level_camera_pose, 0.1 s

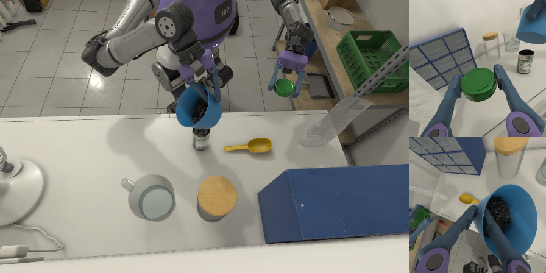R 51 493 365, 48 76 -43, -87 49 -10, 3. L 278 542 447, -32 21 -92, -94 0 33, 63. Camera 742, 5 89 45, 100 -5 0
R513623341548576457413549490003 L569635362468521408406500533063

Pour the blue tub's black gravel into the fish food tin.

R520621340555571457420560497000 L569635362468521408406500533054
